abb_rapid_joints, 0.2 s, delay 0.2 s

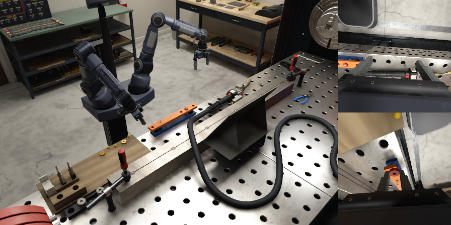R joints -14 31 -8 115 17 30 -82, 393 -73 971, 11 42 -90, -97 26 0, 25. L joints 4 9 -45 89 -8 70 -46, 278 530 1099, 0 0 -100, 0 100 0, 110. Torso joints 557. Base. Camera 1516 -765 1988, -63 50 -59, 64 77 -2
T_ROB_R: MoveAbsJ [-14.2,30.8,-7.7,115.4,16.6,29.6,-81.9], vmax, fine, tool0;
T_ROB_R: g_MoveTo 24.7;
T_ROB_L: MoveAbsJ [4.0,9.4,-45.1,89.4,-8.3,70.2,-45.9], vmax, fine, tool0;
T_ROB_L: g_MoveTo 110.0;
Set_torso [557.4];
Set_base [0.0,0.0,0.0];

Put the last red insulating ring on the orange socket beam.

T_ROB_R: MoveAbsJ [-22.2,39.6,-4.8,103.9,15.3,35.8,-80.5], vmax, fine, tool0;
T_ROB_R: g_MoveTo 0.5;
T_ROB_L: MoveAbsJ [4.2,9.6,-45.1,89.4,-8.0,70.1,-46.1], vmax, fine, tool0;
Set_base [0.0,0.1,0.0];
